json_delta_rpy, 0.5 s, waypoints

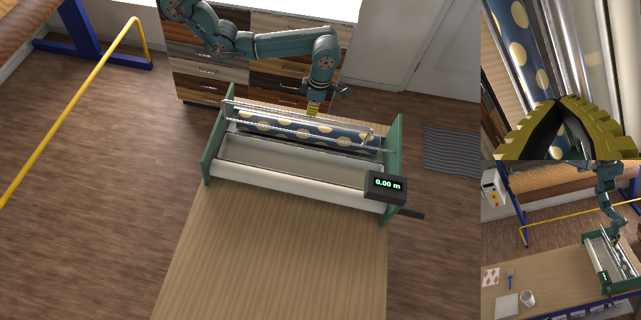R 32 286 232, 0 0 -100, 100 0 0, 0. Camera 782 251 1056, -53 -14 -84, -25 97 0

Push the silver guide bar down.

{"arm": {"position": {"x": 62.3, "y": -0.4, "z": -25.2}, "rotation": {"roll": -0.1, "pitch": -0.2, "yaw": 0.1}}}
